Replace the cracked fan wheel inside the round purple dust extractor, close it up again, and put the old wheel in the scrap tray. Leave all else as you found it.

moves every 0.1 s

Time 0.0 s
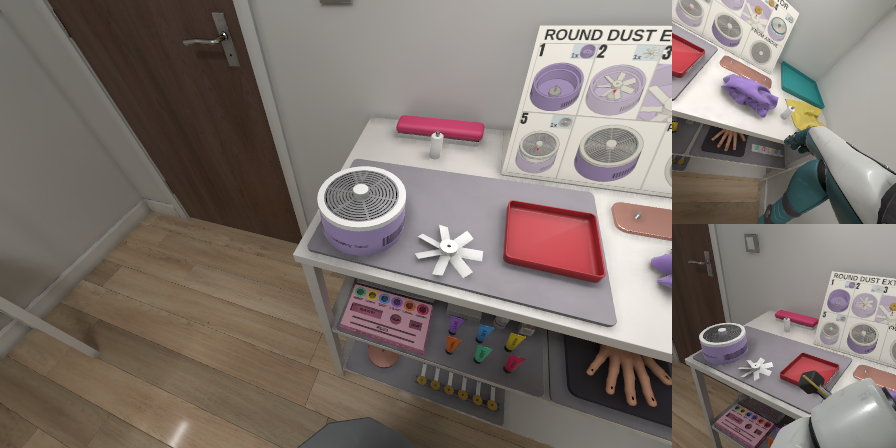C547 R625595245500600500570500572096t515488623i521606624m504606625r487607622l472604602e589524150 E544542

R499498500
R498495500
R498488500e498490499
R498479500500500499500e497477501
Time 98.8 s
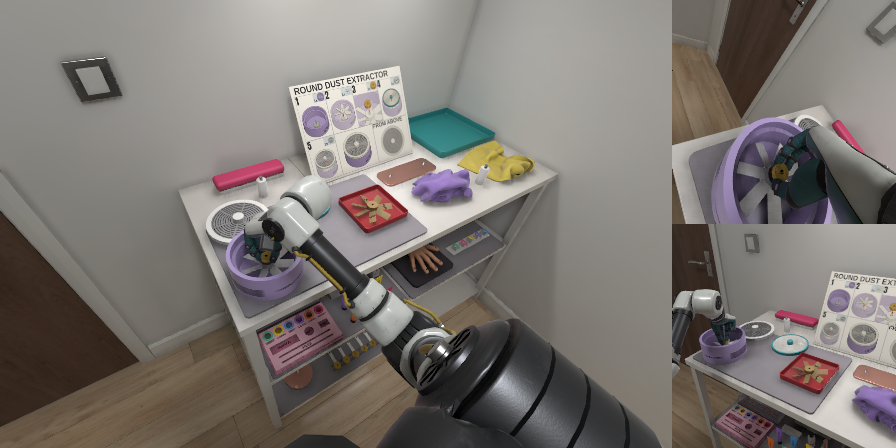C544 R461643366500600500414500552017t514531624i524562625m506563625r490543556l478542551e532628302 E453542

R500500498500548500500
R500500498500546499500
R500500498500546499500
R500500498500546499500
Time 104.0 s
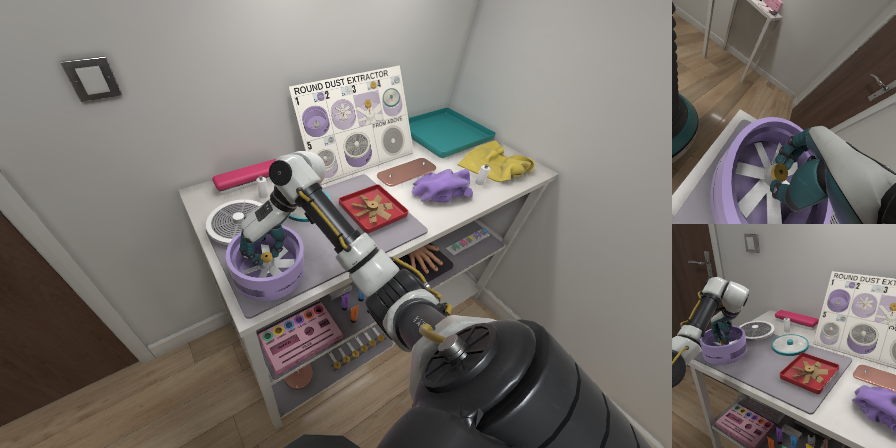C544 R461643366500600500411500455022t516528624i524564625m507564625r490540566l479539559e526616318 E453542

R501498498500504500500i500496500m500501500
R501498498500525500500t499501500i500499500m500499500
R501499499500543500500t500508498i499498499m500496498r500500499
R501499499500555500500t501515496i499495498m500493497r500500497l500500498
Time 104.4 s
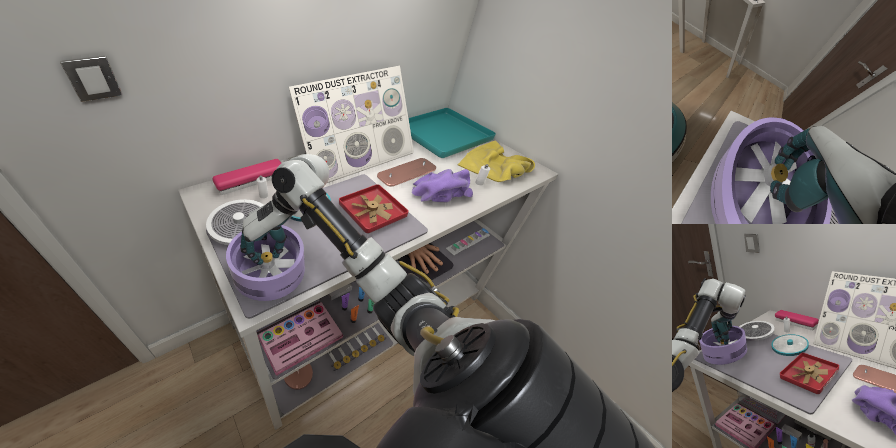C544 R461643366500600500402501480021t515528624i524563625m506564626r490540566l479539559e532618315 E453542

R500498499500559500500t502518495i498492497m499490496
R499498498501560500500i499491497r500500497l501500497
R499498498501559500500m500489496r500500497l501501497
R499498498501556500500m500491496
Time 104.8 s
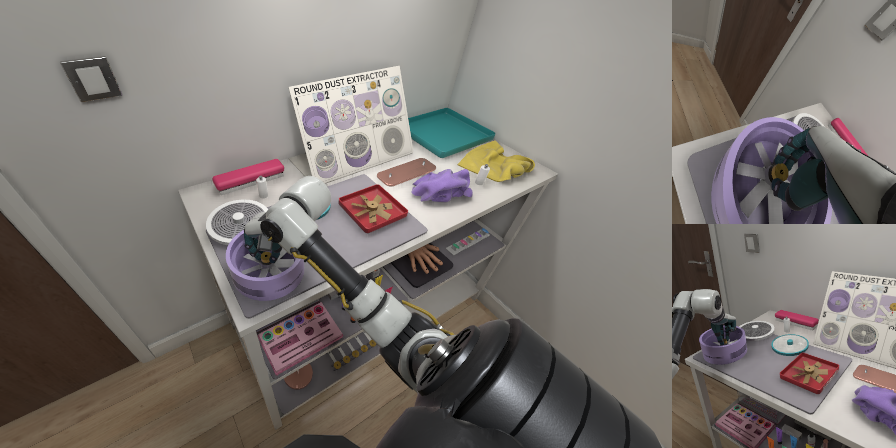C544 R461643366500600500416500555017t515531624i524562625m506563625r491540562l479539556e531628301 E453542

R499498499501555500500r500500497l500500498
R499498498500556500500r500500497l500500498
R499497498500557499500
R499497498500554499500m500491497r499501497l500501498
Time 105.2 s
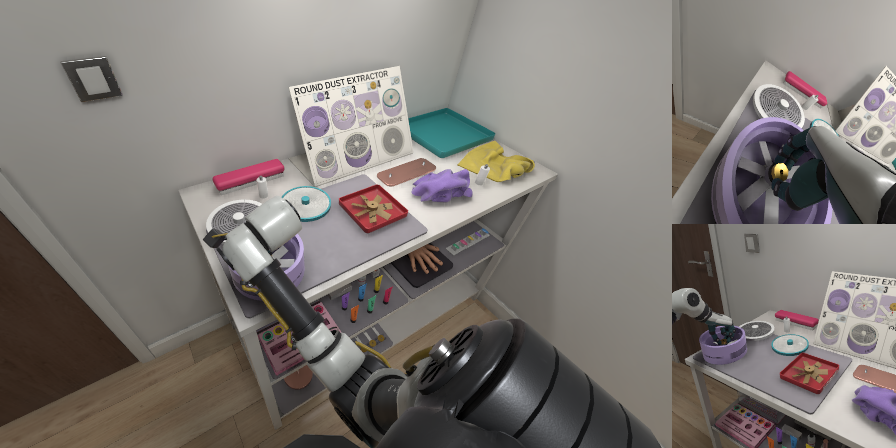C544 R461643366499600499476500597017t515531624i525562625m506562625r491540559l479540553e510633287 E453542

R499497498500543498500
R499497498501529499500
R500497498500514499500r500501499l500501499
hold
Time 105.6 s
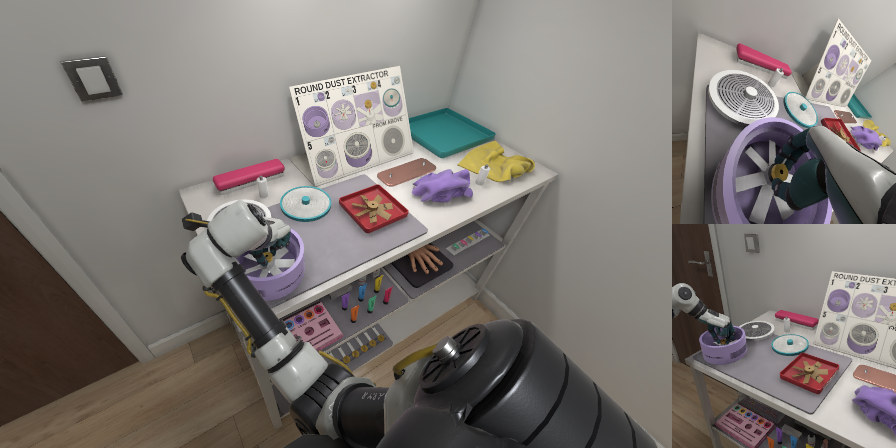C544 R461643366500600500519500598017t515531624i525562625m506563625r490541557l479541552e499631284 E453542

hold
R499498498500497500500t502513496i498493498m500493497r500501499
R499498498500491500500t501505499i499497499m500497499
R500498499500472500500t500499500i500501500m500501500r500499500
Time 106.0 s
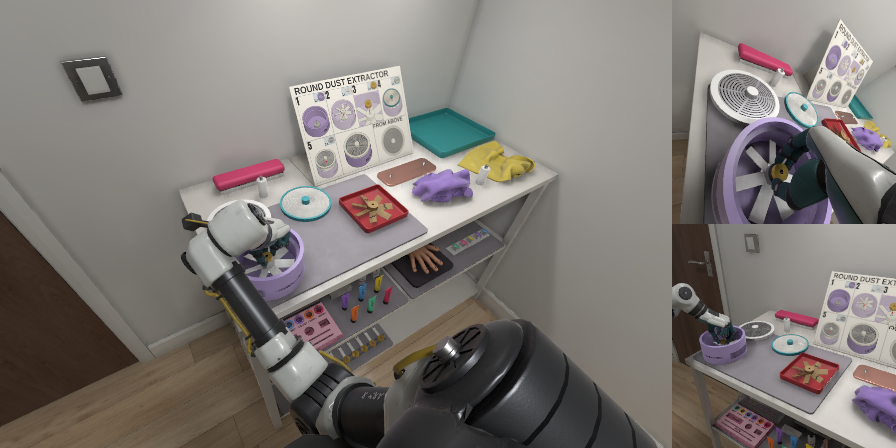C544 R461643366500600500515500599017t515531624i524563625m506563626r490542556l478541551e499632284 E453542

R500498499500454500500t500497500i500503500m500503500r500499501
R500498499500444500500t500496500i500504500m500504500
R500498499500444500500
R500498499500445501500
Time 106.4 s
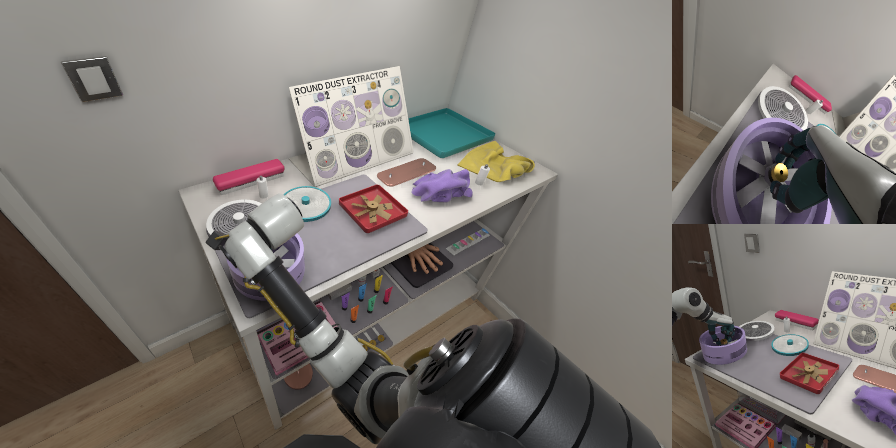C544 R461643366501600500451501587025t515527624i524567625m506567626r490541557l478541551e517633291 E453542

R500498499500445501500m500502500r500500502l500499501
R501498498500445501500l500499504
R500497499499443501500i500501500r500499506l500499503
R500497499499441500500t500499500r500499504l501499505
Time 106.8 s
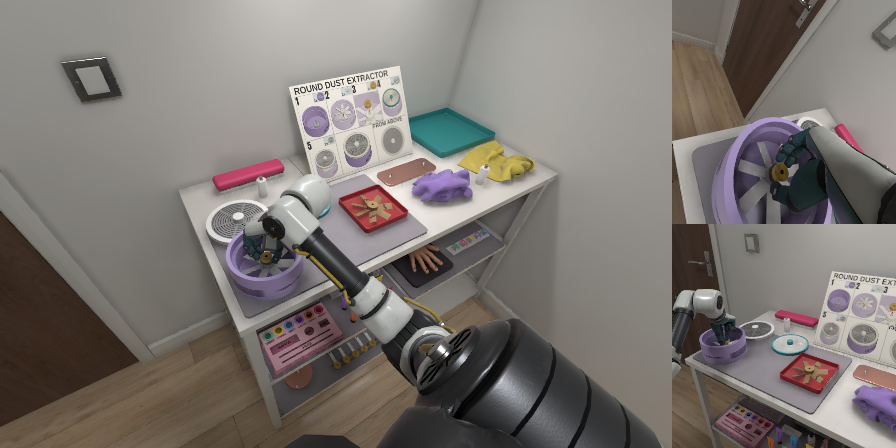C544 R461643366501600501405501531027t515526624i524567625m506569626r490541560l478540554e534624307 E453542

R500497500499440500500i499501500l501499504
R500498500499444501500t500504500i499496500m501494499r500500504l501499504
R499497500499457501500
R499498499499474501500i500496500
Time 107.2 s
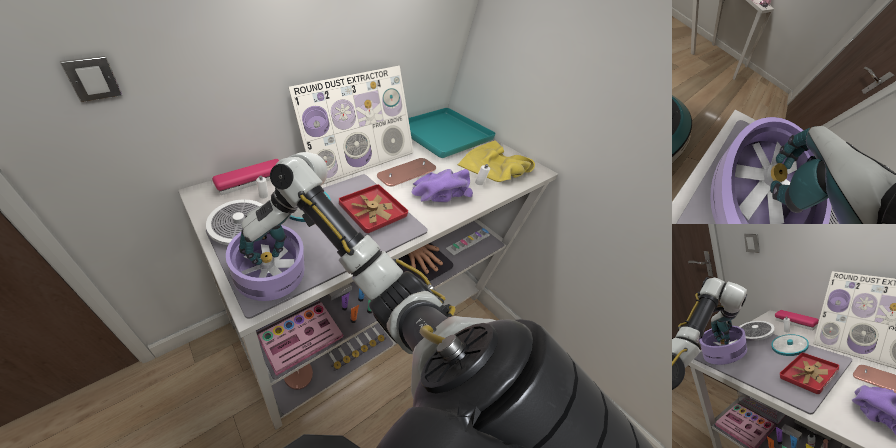C544 R461642366500600501408501460022t515528624i523565625m506565625r490540565l479539559e527616317 E453542

R500497498500492500500t500499500i500496500m500495500l500500501
R501498498500510500500i500496500
R501498498500532500500t500501500i500497500m500499500
R501499499500548500500t501508498i500499499m500499499r500500499l500500499
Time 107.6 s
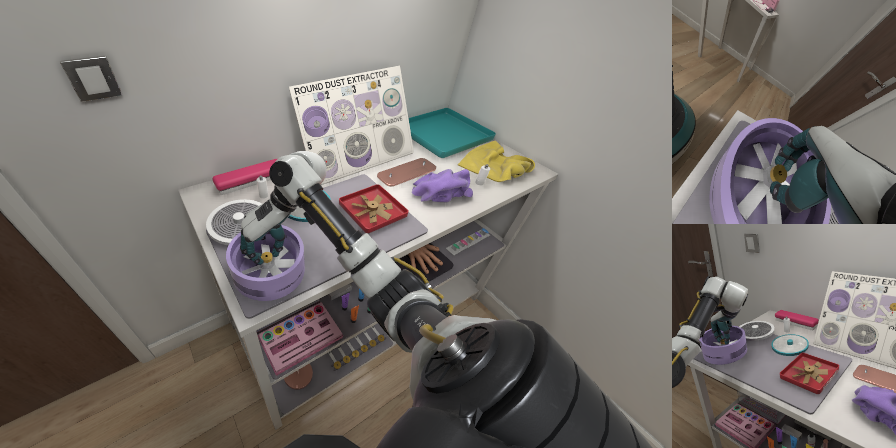C544 R461642366500600500405500468021t515526624i524562626m507562626r490540566l479539560e530617316 E453542

R501499498500557500500t502516496i499496498m499495497r500500497l500500497
R500498499500560500500t502519494i499493497m499491495l501500497
R499498498501560501500m499490495r500500497
R499498498501558500500i499492498m500489496r500500497l501501497
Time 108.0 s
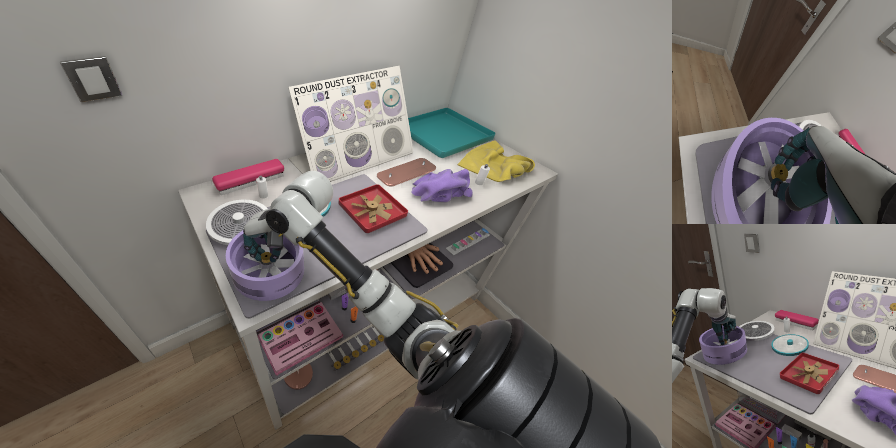C544 R461642366500600499410501543018t515530624i524562625m506563625r490540563l479539557e533626304 E453542

R499497498501556500500t501516495
R499497499500555499500r500500497
R500498499500556499500r500500497l500500498
R500498498500557499500
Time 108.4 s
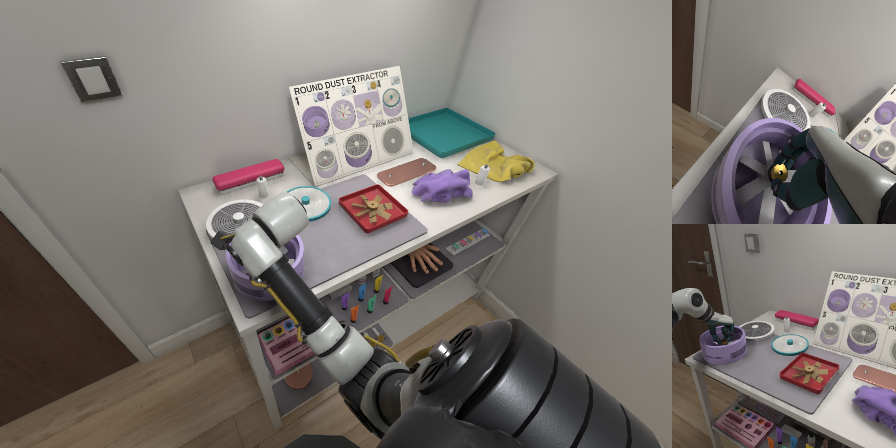C544 R461642366499600499463501593017t515530624i524562625m507563625r491540560l479540554e514633289 E453542

R499497498501551499500r499501498l500500498
R499497498501539498500t501514496i498494498m499490496
R500497498500522499500t501507498i499497499m500496498r500500499
R500497498500506499500t500499500i500501500m500501500r501499501l500500501
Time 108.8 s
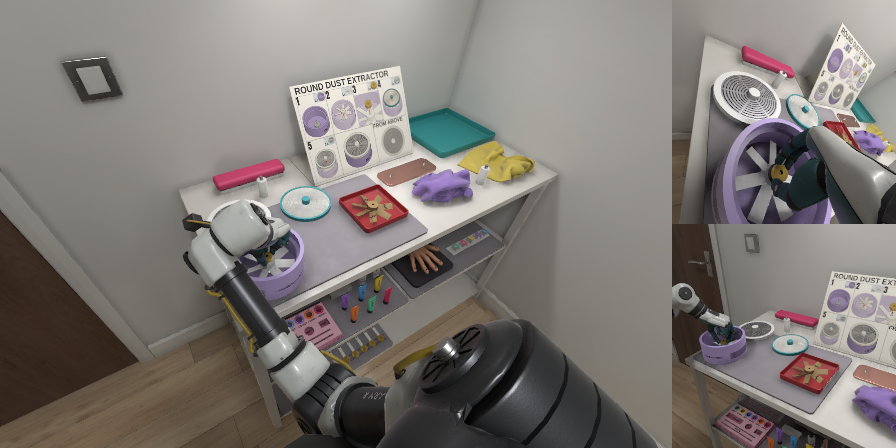C544 R461642366500600500517500599018t515530624i524562625m506563625r490541558l479540552e499631284 E453542

R500498498500482499500t500497500i501502500m500503500
R500498498500458499500t500496500i500504500m500504500r500500501
R501498499500445500500i500503500
R501498499500442500500t500499500
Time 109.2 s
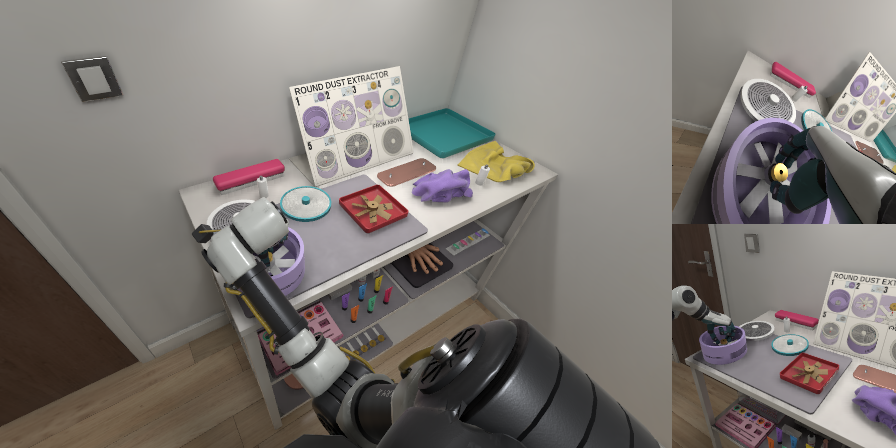C544 R461642366501600500474500597026t515526624i524566625m507567625r491540559l479540553e510633287 E453542

R500498499500444501500i500502500m500501500r500500502l500500502
R499498499500444501500t500500501r500500503l500499504
R499498498499444500500r500499503
R500498498499443500500t500499500r500499503l500499504
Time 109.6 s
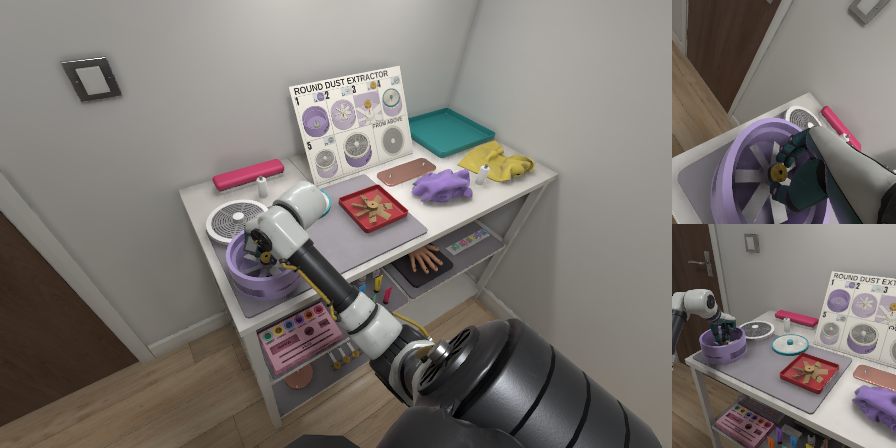C544 R461642366501600501415501553027t515526625i524568625m507568626r491540562l478539557e530628301 E453542

R500498499499442501500l500500502
R500498500499440501500r500500502
R499498500499441501500t500505500i500495500m500494500r499501503l501500501
R499497499499452501500t500504500
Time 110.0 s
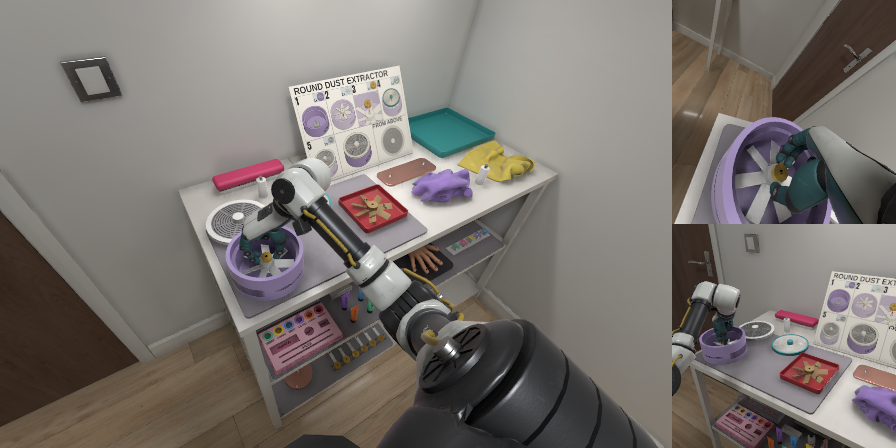C544 R461642366501600501402501478027t515526624i524567625m507567626r491539564l478539559e531618315 E453542

R499497498499468501500t500504500i500495500m500494500
R500497498500487501500t500499500i500495500m500495500
R501498499500504500500t500504499i499498500m500498499
R501498499500525500500t500512497i499496499m499495498r500501498l500501498
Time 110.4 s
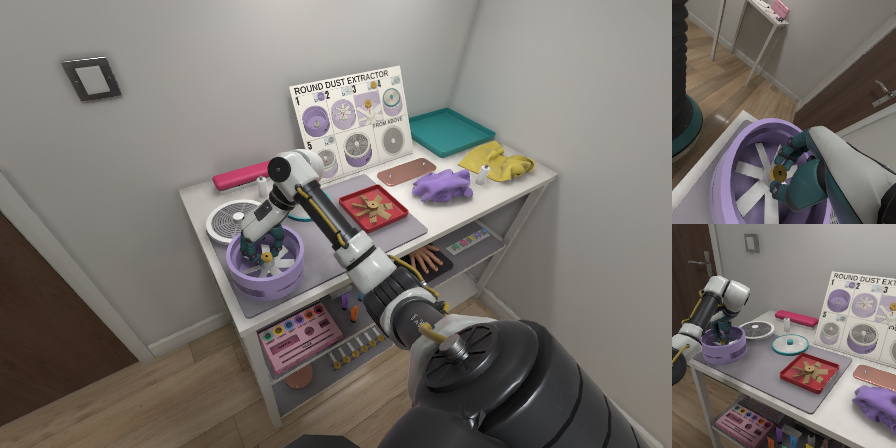C544 R461642366500600500411500455020t515527624i524562626m507562626r490540566l479539559e526616318 E453542

R501498499500543500500t501519494i498494497m499493496r500500497l501500497
R501498498500555500500t502519494i498492497m499492496l501500497
R500498498500559500500i498490497m500490496r500500497l501500497
R499498498501559500500r500500497
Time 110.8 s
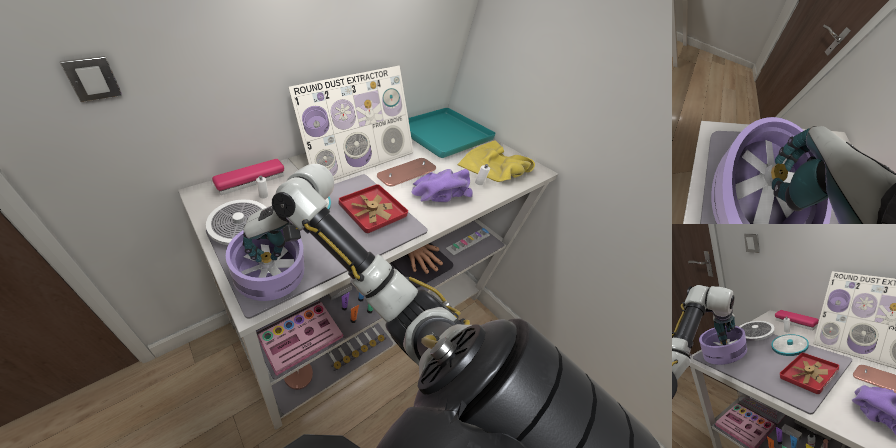C544 R461642366501600500402501519017t515531623i524563625m506563625r490540563l479539556e535622309 E453542

R499497498501558500500t502516495l500500498
R499497498501557500500t502517495r500500497l500500498
R499497498501556500500
R499498498500556499500r500501497l500501498
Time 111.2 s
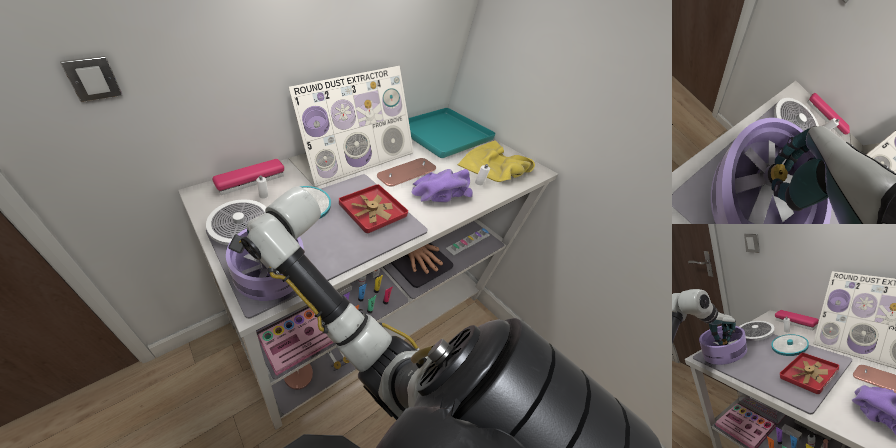C544 R461642366500600500442500581017t514530624i524562625m506562625r490540559l479539554e521632293 E453542

R499498498500557499500
R499497497500553499500
R499497497500544499500r500501499l500501499
R499497498500528499500t502510498i499495499m500495498
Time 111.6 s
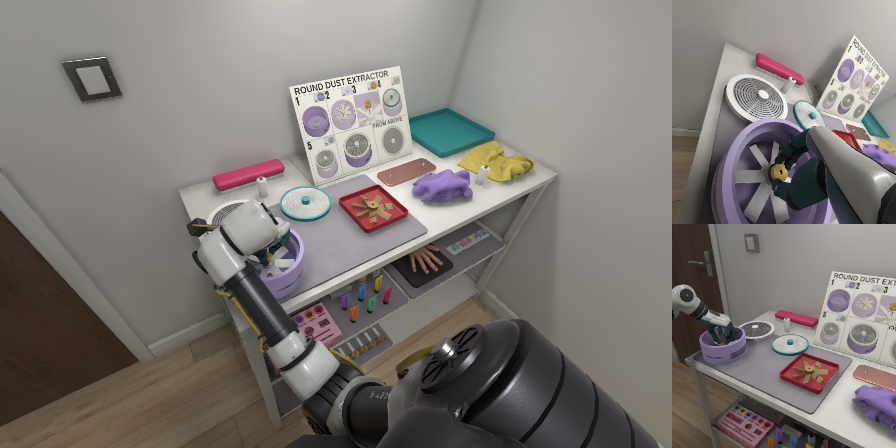C544 R461642366499600500507500600017t514531624i524563626m506562626r490541558l478540552e502632284 E453542

R499497498500510499500t500501500i500499500m500499500r500500501l500500501
R499497498500489499500t500498500i500502500m500502500r500499501l500499501
R500498498500465499500t500496500i500504500m500503500
R500498499500448500500t500496499m500503499
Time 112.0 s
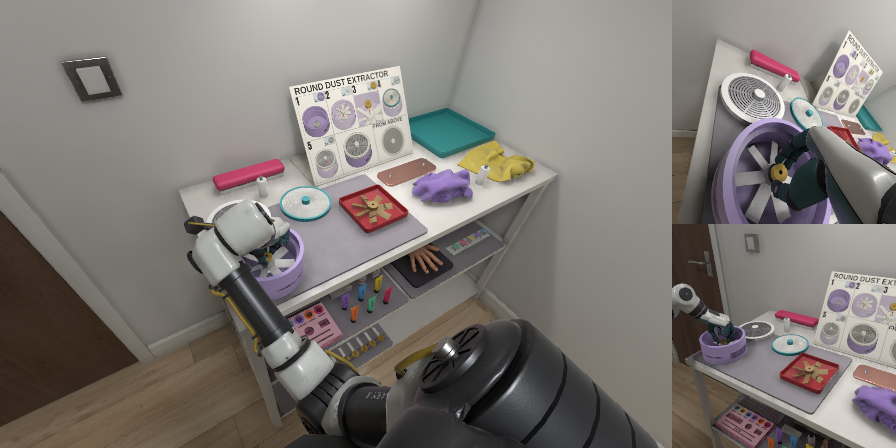C544 R461642366500600500499500600022t514528624i524565626m506565626r490540558l478540553e503632285 E453542

R500499499500443500500t500497500i500503500
R500498499500444500500t500499500i500502500m500503500r500500501l501500501
R500499498500445500500m500502500r500500503l500500503
R500498498500444500500r500499504
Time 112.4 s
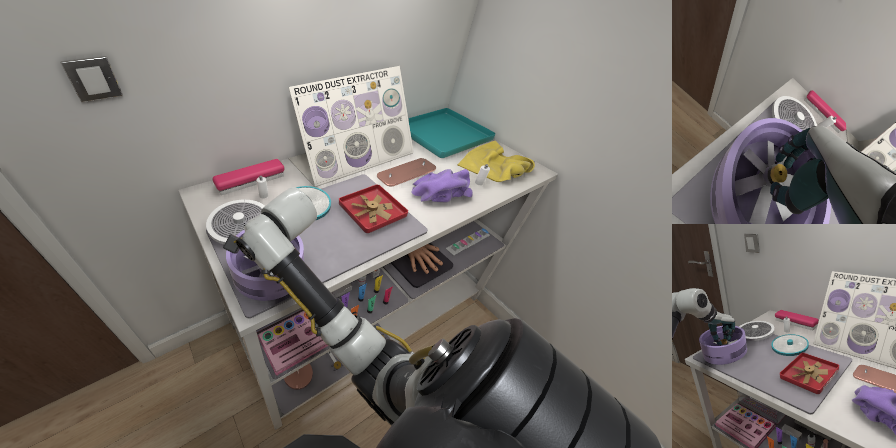C544 R461642366501600501431500572028t514526624i524568626m506568626r490540559l478540554e524631296 E453542

R500498498499443500500t501500500l500500503
R500498499499442501500r500500502l500500503
R500498500499440501500r500500502l500500502
R500498500499439501500t500501501i500496500m500497500r500501504l501499503
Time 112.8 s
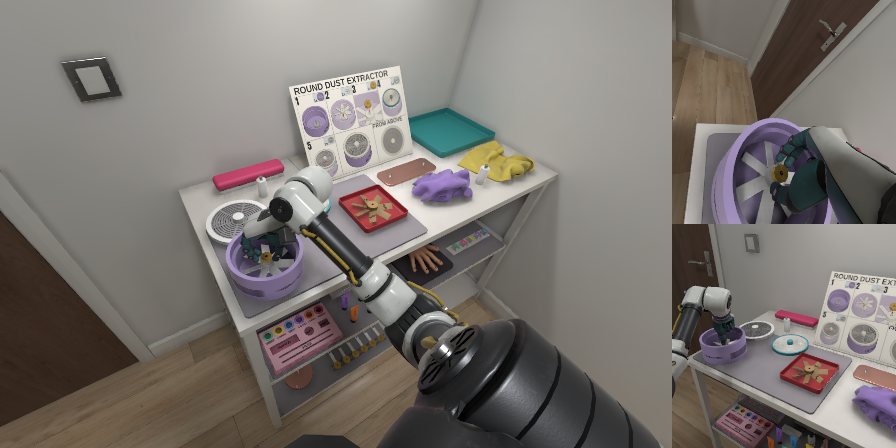C544 R461643366501600501400501504028t515526624i524568626m506568625r490539563l478540558e534621311 E453542

R500497500499448501500t500504501i500493500m500495500
R499497499499463501500t500504500i500493499m500495500
R500498499500479500500t500506500i500494500m500494500
R500498498500491500500t500504499i499497499m500499499
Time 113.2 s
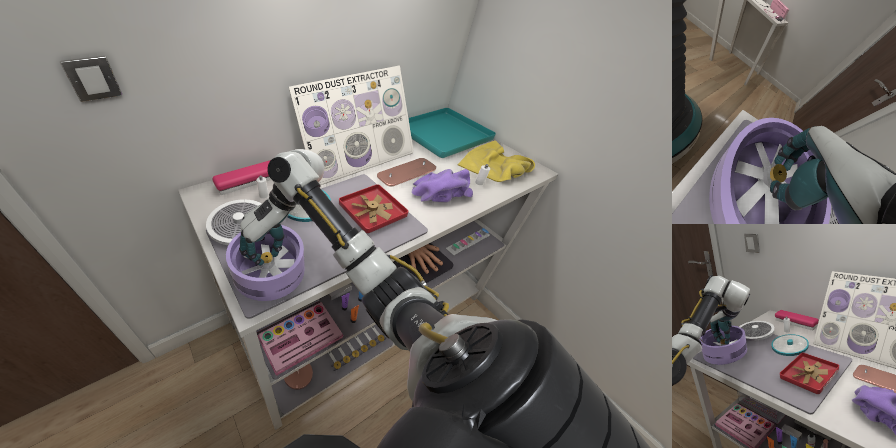C544 R461642366500600501412500452020t515528625i524563626m506563626r490540566l479539560e525615318 E453542

Rt501511497i499494498m500497498r500500498l500500498
Rt501517495i498490497m500495497r500500497l500500497
R500498499t502520493i498489496m500493497l501500497
R500497499500501500500i498488496m500492497r500500497l501501497
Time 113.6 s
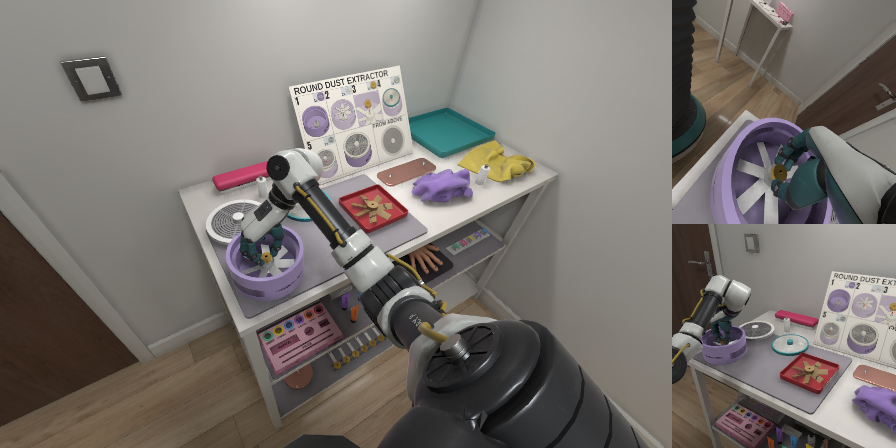C544 R461642366500600500413500450018t514530624i524562626m506562624r491540564l479539557e524615318 E453542

R500497498500504500500r500500497
R500497498500513500500l500500498
R500498498500530500500t503519494r500500497l500500498
R500498498501546500500t503516496i498491497m499495498l500500498
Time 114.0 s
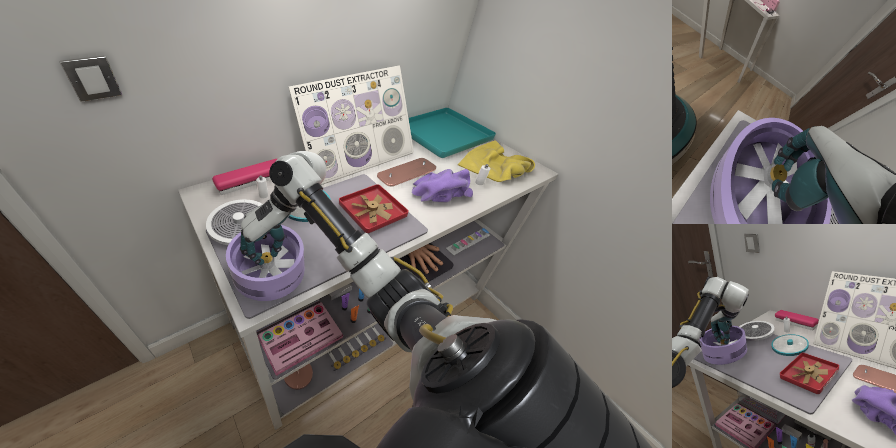C544 R461642366500600500406500467017t513530624i524562626m507561624r491540561l479539555e529617316 E453542

R500498498501556500500t504514497r499500497l500501498
R500497498500560500500t504516495l500501498
R500498498500559500500t505518495i498489497m500493498r500501498
R500498498501558500500t505520494
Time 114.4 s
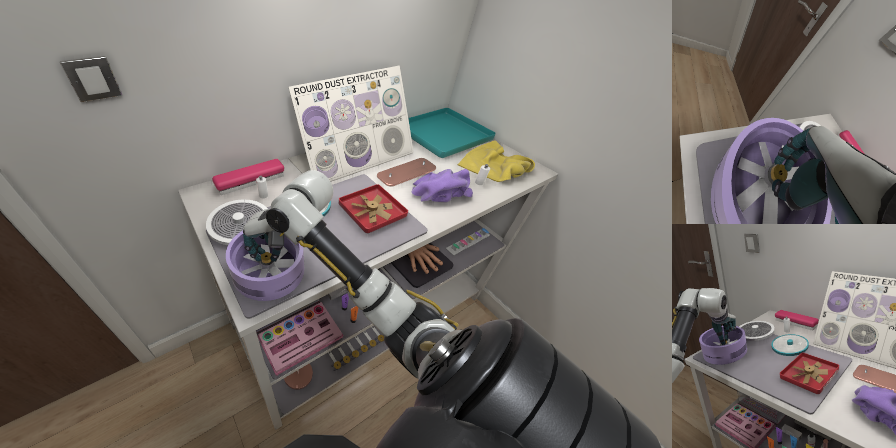C544 R461642366500600499409501541017t513530624i524562626m506562625r490540558l479541552e533625305 E453542

R499497498501556500500t505519494i498488496l500501499
R499497497501556500500m500492497r499501499
R499498498500556499500
R499498497500558499500
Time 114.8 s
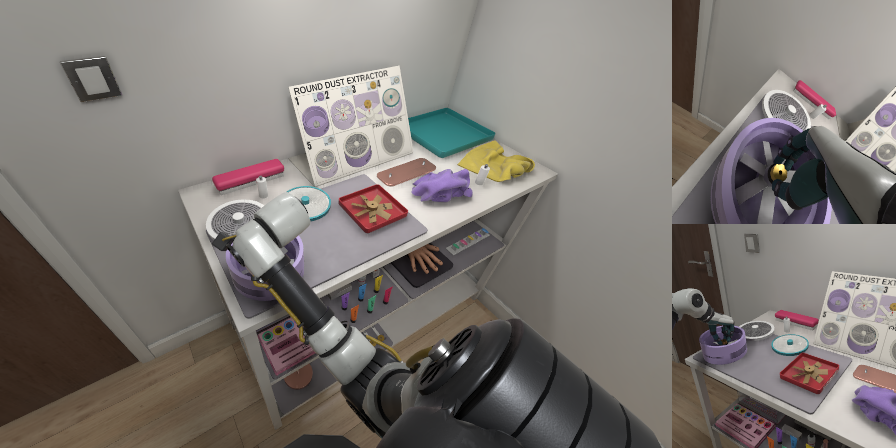C544 R461642366499600500461500592017t513530624i525562626m507562625r490541557l478542551e514633289 E453542

R499497497500552499500t506519494r500502499
R499497497500541499500t506518494r500501499
R499497498500524499500t503509498i499494499m499496499
R499497498500507499500t499500500i499500500m500501500r500499500
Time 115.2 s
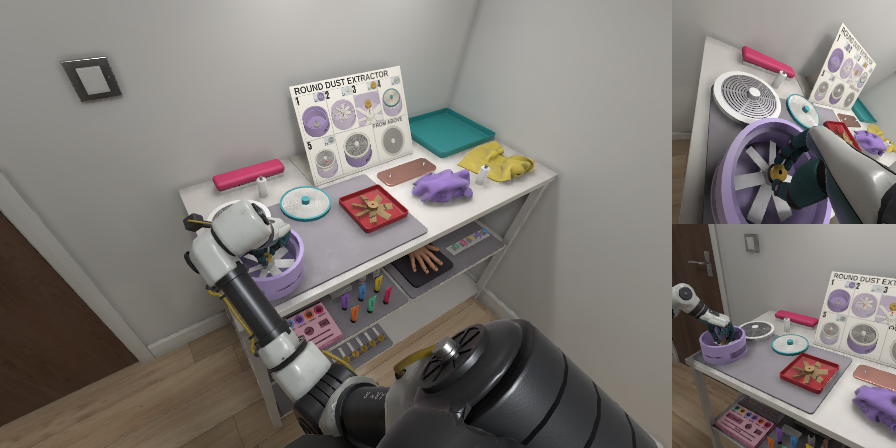C544 R461642366499600500516500599017t514530624i525562626m507562625r490542556l478542551e499632284 E453542

R499497498500484499500t499498500i500502500m500502500
R499498498500460499500t500496500i500504500m501504500
R500499498500446500500t501494500i500506499m500505500r500499502l500499502
R501499499500444500500t501496500i499505499m500505499r500499506l500499503
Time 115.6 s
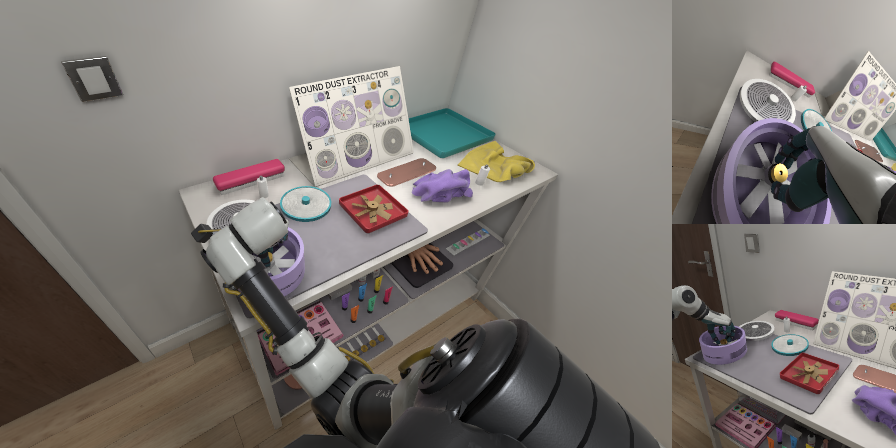C544 R461642366501600500476500597026t513526625i525566626m507567626r490541557l478541551e509633287 E453542

R501498499500445500500t501499500i499502500m499503500l501497504
R500498499500445500500t501501500i499500500m500501500l501499505
R500499498500444500500i500499500m500499500r500500502l500500503
R500499499499443500500r500500502l500500503
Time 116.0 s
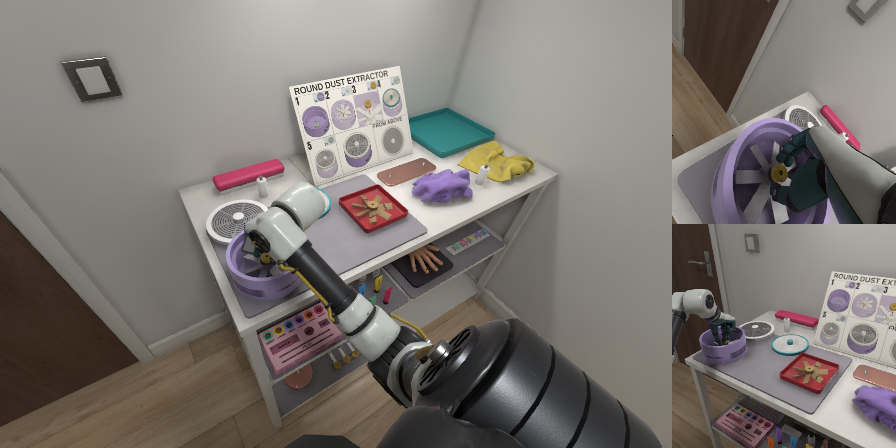C544 R461642366501600501416501555029t515525625i524569626m507569625r490540562l479539557e530628301 E453542

R501498499499442501500r500500502
R500497500499440501500r500500502l500500502
R500498500499441501500t500505500i500495500m500496500r500500502
R499498500499451501500m500495500r500500502
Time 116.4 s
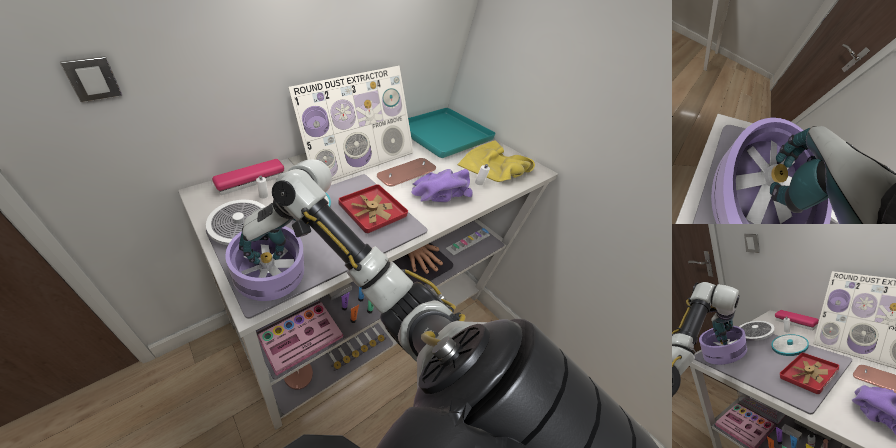C544 R461642366501600501402501480027t515526625i524567626m507568625r490540565l478539559e531618315 E453542

R500498499499467501500t500505500i500494500l501500501
Rt500500499i500494500m500495500
R501498499500502500500t500500499i500496500m500495500
R501498499500523499500t500508498i499497499m500498499r500500499l500500499
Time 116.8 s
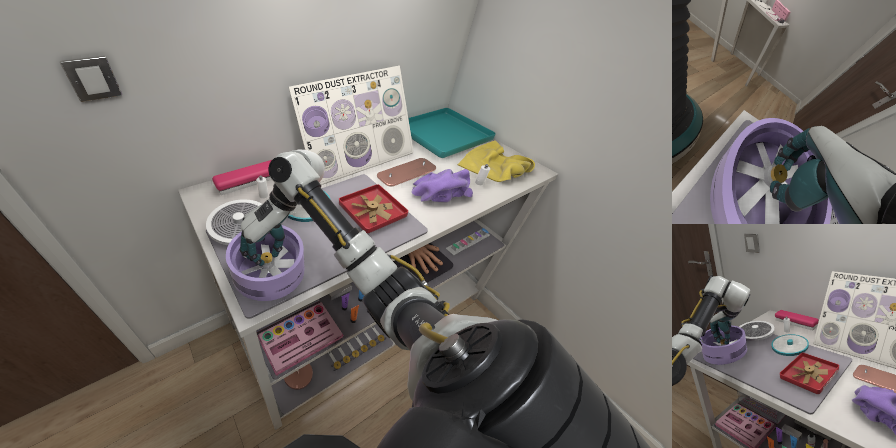C544 R461642365499600500411499454021t515527624i524562626m507562626r490540566l479539560e526616318 E453542

R501498499500542499500t501517496i499495498m499496498r500500497l500500497
R501499499500555500500t502522494i498492497m499493496
R500498498500560501500t503519495i498491497m499491496r500500497
R499498498501559500500i498490497m500490496r500500497l501501498
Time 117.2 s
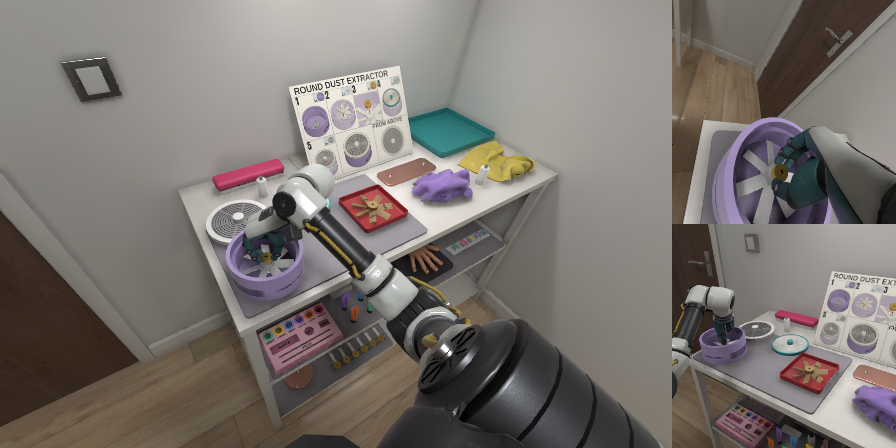C544 R461642366500600500401500517017t515531624i524562626m506564625r490540563l479539557e536622310 E453542

R499498499500556500500l501501498
R499498499500555500500r500500497l501501498
R500498499500554500500r500500497l500500498
R500498498501555499500
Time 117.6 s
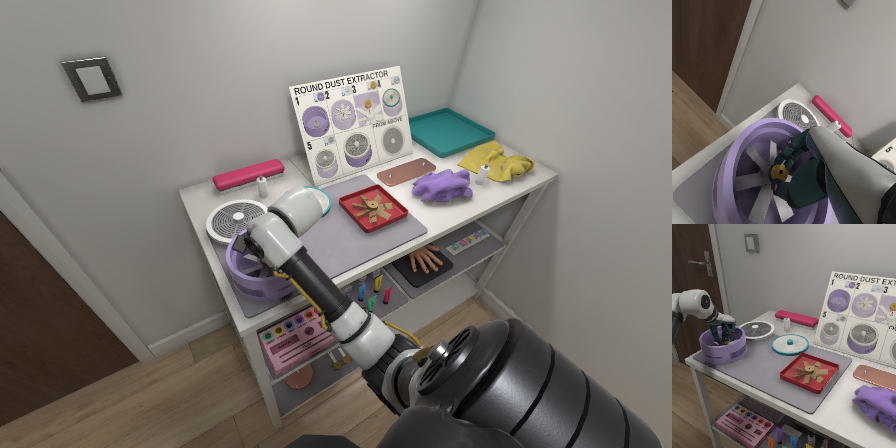C544 R461642366499600500439500579017t515530624i524562626m507563625r490540560l479540554e523632294 E453542

R500498498500557499500t502518494r500501497l500500498
R500498498500555498500
R500498498500546498500
R500497498500532498500t501512497i499493498m499493498l500500499
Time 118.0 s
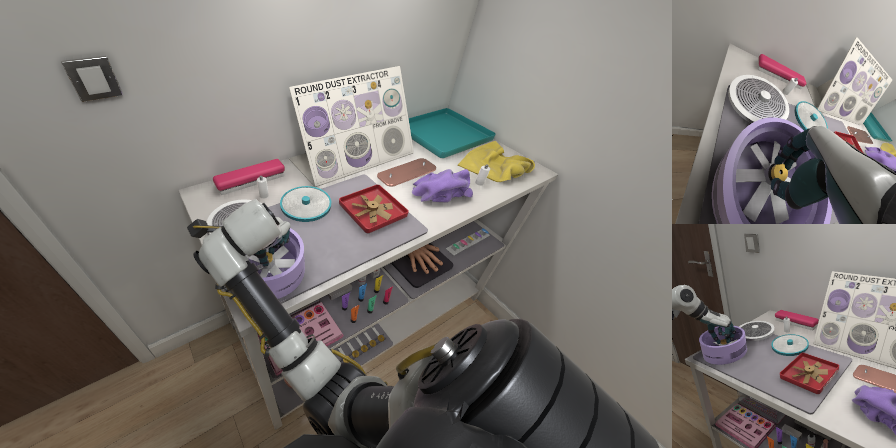C544 R461643366500600500505500600017t515531624i524562626m507564625r490541557l479540553e502632284 E453542

R500498498500514499500t500503499i500498499m500498499r500500501l500500501
R500498498500494500500t500498500i500501500m500501500l500500501
R501498499500469500500t500496500i500504500m500503500
R501498499500450500500t500495500i499507500m500505500r500499501l500500501
